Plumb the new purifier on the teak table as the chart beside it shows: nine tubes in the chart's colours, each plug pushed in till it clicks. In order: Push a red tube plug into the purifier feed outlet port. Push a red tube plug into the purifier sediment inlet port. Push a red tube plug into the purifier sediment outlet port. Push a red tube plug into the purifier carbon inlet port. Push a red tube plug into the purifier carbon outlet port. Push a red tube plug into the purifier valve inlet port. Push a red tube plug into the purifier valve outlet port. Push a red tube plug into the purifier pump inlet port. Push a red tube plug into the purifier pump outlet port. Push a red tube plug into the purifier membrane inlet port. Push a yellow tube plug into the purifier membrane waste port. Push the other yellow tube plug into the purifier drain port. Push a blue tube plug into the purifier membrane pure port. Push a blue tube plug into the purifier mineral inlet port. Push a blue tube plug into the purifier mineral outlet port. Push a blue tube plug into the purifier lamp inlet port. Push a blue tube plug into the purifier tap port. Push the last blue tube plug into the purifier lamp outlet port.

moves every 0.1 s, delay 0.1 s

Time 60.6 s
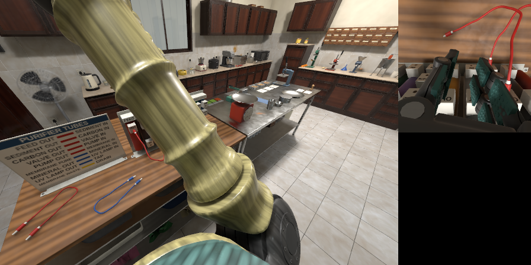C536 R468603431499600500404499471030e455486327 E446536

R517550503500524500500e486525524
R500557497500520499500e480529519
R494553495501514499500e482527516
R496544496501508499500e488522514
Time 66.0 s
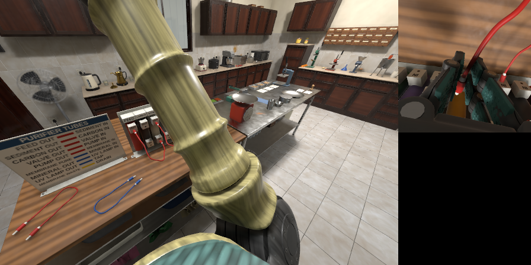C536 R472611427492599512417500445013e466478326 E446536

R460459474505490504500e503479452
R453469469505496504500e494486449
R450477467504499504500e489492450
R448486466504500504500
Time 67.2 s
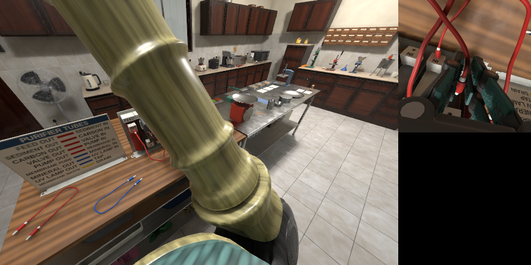C536 R432626401481595524422500437013e462476315 E446536

R500553502e513518559
R500549502e516520558
R499542503e516520553
R497531505e510518539
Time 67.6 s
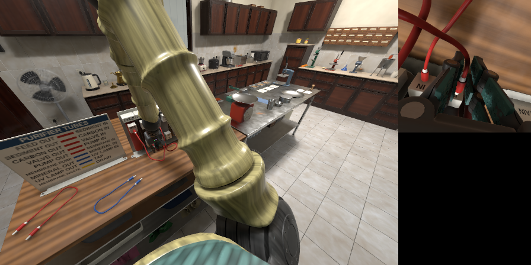C536 R431647402481595524422500437013e467484338 E446536

R495519507e502514524
R496509505e500508512
Re501503505
hold
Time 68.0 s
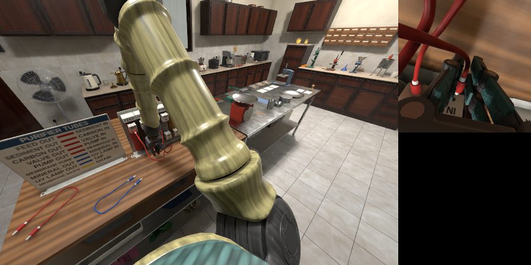C536 R430652404481595524422500437013e467488345 E446536

R501499500
hold
hold
R498500503
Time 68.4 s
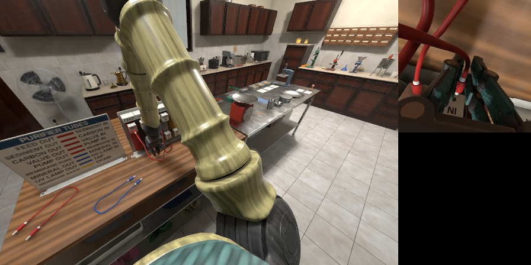C536 R430652404481595524422500437013e467488345 E446536

R495499506e492503497
R494499507e491503496
R495500505e493503498
R497500504e495503499
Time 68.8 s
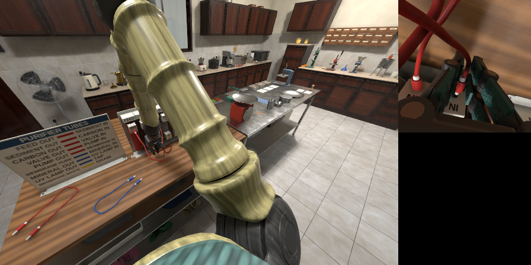C536 R428652407481595524422500437013e463490343 E446536

R497500504e496503499
R496500505e495503498
R494500506e492504497
R492499510e488506496
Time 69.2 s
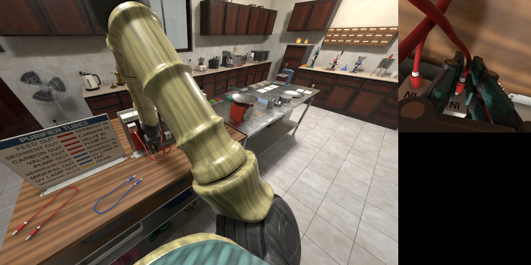C536 R426652409481595524422500437013e460491342 E446536

R490499513e487507496
R492499510e493505499
Re500501501
R497499504
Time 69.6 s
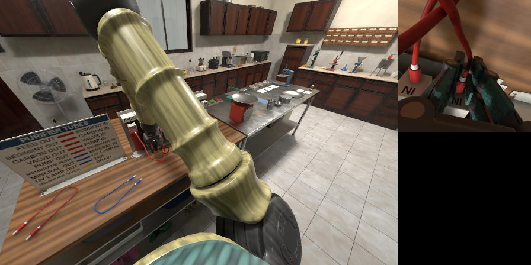C536 R424652412481595523422500437013e456493341 E446536

R498499502
hold
hold
R500500500500500500500
hold
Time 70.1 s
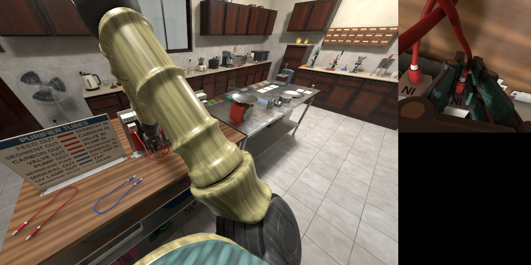C536 R424652411481595524422500438013e456493340 E446536

hold
hold
hold
hold
hold
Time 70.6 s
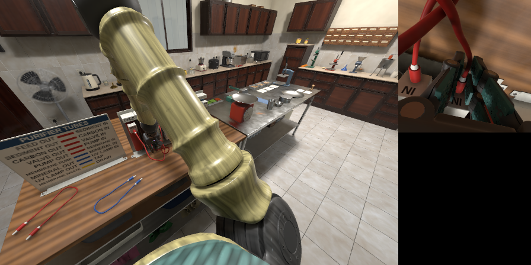C536 R424652411481595524422500437013e457493341 E446536

hold
R500500500500500500517
hold
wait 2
R501496499
